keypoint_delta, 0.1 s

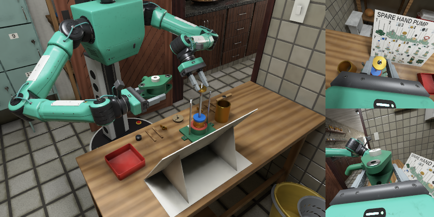R -39 445 719, 83 -1 55, 55 1 -83, 76. L 153 507 852, 41 67 -62, -83 0 -55, 38. Base. Camera 768, -2 59 81, 100 3 0

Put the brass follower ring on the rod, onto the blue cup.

R500499501509498486491498512 L499520501507500504493500495 B500500500
